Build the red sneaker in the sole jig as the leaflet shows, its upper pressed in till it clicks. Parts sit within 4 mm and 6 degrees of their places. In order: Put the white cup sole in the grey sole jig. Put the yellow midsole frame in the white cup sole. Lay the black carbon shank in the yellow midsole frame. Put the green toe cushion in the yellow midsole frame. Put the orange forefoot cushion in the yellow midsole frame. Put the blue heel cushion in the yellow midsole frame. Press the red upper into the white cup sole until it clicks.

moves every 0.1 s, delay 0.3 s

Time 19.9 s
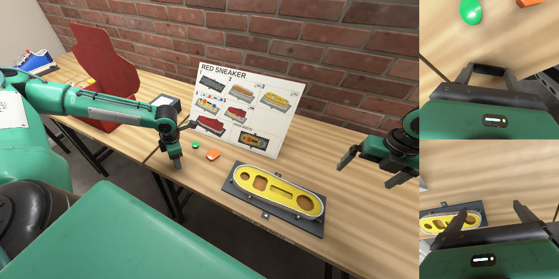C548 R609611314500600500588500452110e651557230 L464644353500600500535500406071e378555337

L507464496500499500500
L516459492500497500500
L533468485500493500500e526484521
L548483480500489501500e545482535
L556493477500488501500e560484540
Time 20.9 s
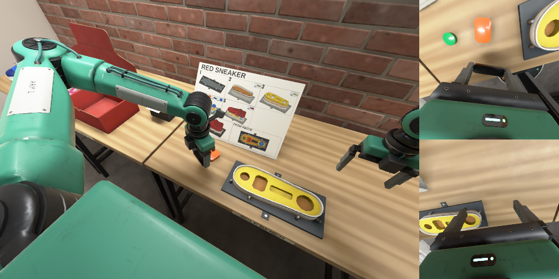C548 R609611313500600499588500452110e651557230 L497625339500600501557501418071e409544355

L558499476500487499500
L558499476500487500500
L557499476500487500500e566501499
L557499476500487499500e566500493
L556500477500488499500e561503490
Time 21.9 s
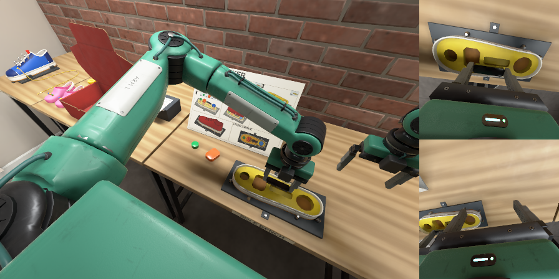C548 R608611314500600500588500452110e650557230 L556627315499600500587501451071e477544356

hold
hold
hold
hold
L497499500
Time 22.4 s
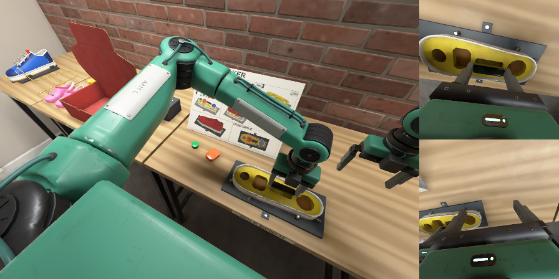C548 R608611313500600500588500452110e651557230 L558629314500600500588500452071e479546356

hold
L497500500
L498500500
hold
hold
hold
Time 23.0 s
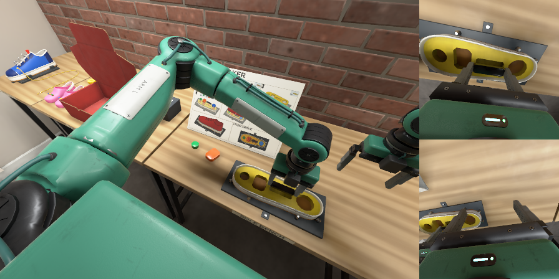C548 R608611313500600500588500452110e651557230 L557629314500600500588500452071e479546356

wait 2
L499500500
L500502500
L500504500
L500505499
L500505499
L500505500
L500505500
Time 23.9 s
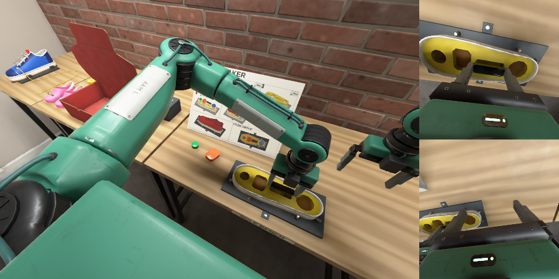C548 R608611313500600500588500452110e651557230 L558631315500600500588500452071e479548356

L499505500
L499505499
L499504499500500500506
hold
L498500500
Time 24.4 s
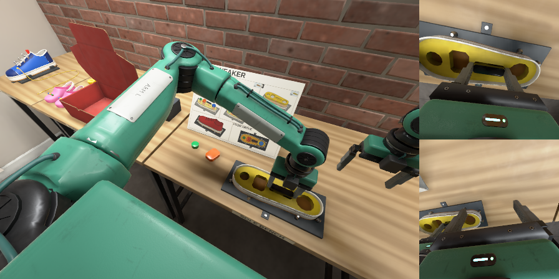C548 R608611313500600500588500452110e651557230 L558634314500600500588500452071e480550356

hold
hold
hold
L495488503
L489479508500500500497
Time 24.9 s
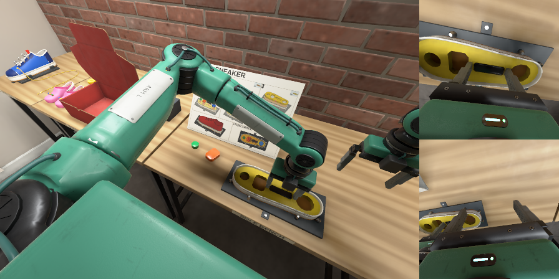C548 R608611313500600500588500452110e651557230 L558635314500600500588500452077e480550356

L472483519e467486509
L456493531
L447499538
L445503540e435500509
L446503540e436500504
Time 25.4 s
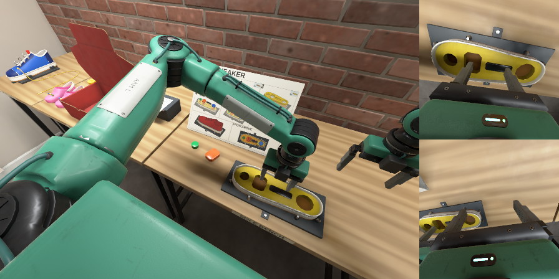C548 R608611314500600500588500452110e651557230 L547629323500600500588500452074e466545360

L447503539501500500496e439500499
L446503539
L447503538500500500494
L447503539e443505488
L447504539e448503485
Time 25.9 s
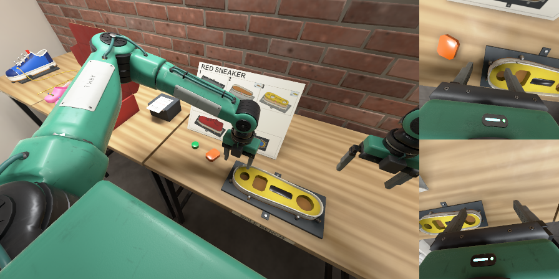C548 R608611313500600500588500452110e651557230 L518631345500600500588500452070e431546361

L449503538e452503483
L451503536e459506483
L462502528e471505487
L475501519501499500497
L488500509
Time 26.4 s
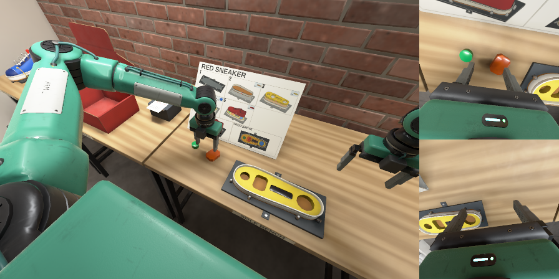C548 R609611313500600500588500452110e651557230 L493633364501600500588499452068e407547354

L496499502500500501500
L500499499
hold
hold
hold
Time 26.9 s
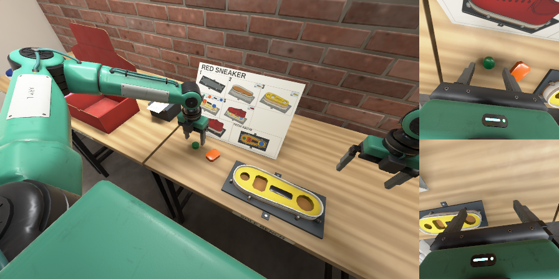C548 R609611314500600500588500452110e651557230 L483634371500600500588500452065e397550350

hold
hold
L502499498
hold
hold
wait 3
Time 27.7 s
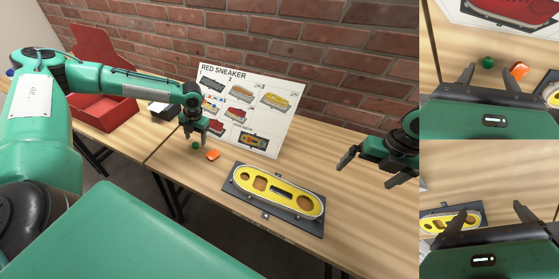C548 R609611313500600500588500452110e651557230 L484634371500600500588500452065e397549350

hold
L498507500500500500486
L497515500500500500476
L498517500
L500513500
L500508499
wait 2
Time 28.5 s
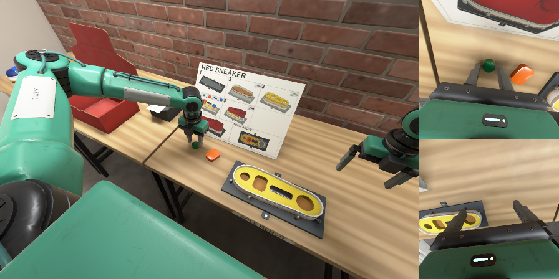C548 R609611313500600500588500452110e651557230 L483640371500600500588500452041e398552351

L500498499500500500487
hold
hold
hold
L499499499
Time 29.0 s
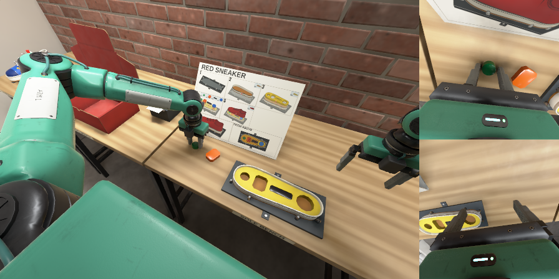C548 R609611313500600500588500452110e651557230 L483642371500600500588500452031e398552351

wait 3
L503490497
L508482492e505491502
L520480481e513489506
R500499499 L532484470e526491512
L540487463e534493515
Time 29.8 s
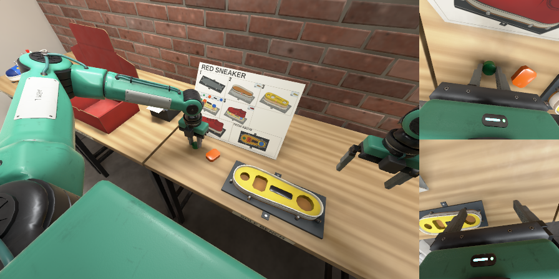C548 R609611313500600500588500452110e651557230 L484639371500600500588500453030e399551351

L542489461e541492516
L542490461
L543489460
L543490460
L543490461e553493508
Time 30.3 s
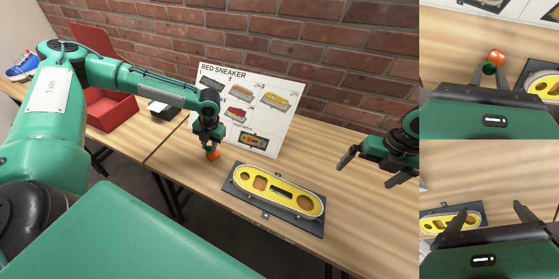C548 R608611314500600500588500452110e651557230 L500632356500600500588500452030e412547356

L540492463e552493505
L536496467e549497502
L523505478500501500500e535505501
L510512489e518509501
L502509497500500499500
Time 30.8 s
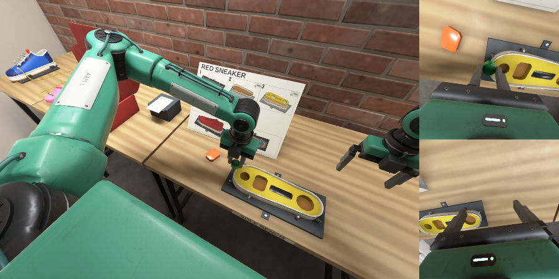C548 R608611314500600500588500452110e651557230 L524627335500600500588500452030e439543361

hold
L499500500
hold
hold
hold
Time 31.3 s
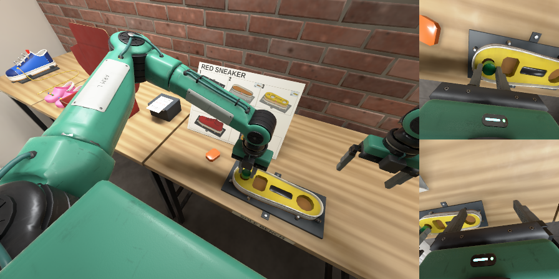C548 R608611314500600500588500452110e651557230 L531631329500600500588500452030e449545362

L498499500
hold
hold
hold
hold
hold
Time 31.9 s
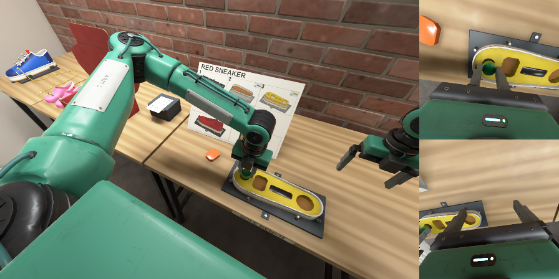C548 R608611314500600500588500452110e651557230 L530631329500600500588500452030e448545362

hold
L499501500
L499503500
L498505500
L498505500
L499505500
L499505499
L499505499
L499505499500500500506
